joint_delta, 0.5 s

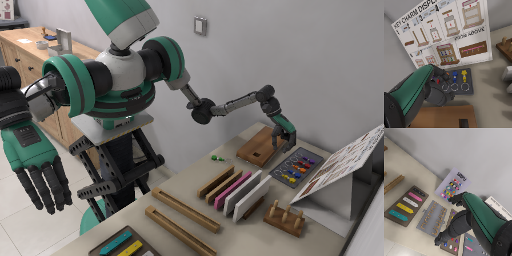R joints 10 75 39 115 80 -97 15, 415 -435 316, 0 0 -100, 100 0 0, 96, tips 15 -12 123, 21 106 124, 4 106 125, -13 107 122, -28 104 102. L joints 30 26 7 105 20 -92 25, 559 361 104, 5 -15 -99, -91 -40 2, 19, tips 15 -30 125, 24 -64 125, 6 -64 125, -10 -40 66, -21 -39 60. Torso joints 229. Base. Camera 902 -585 738, -55 65 -52, 74 67 6

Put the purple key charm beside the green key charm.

L608468475357277490750499t500500500i500500500m500501500r500500499l500500500
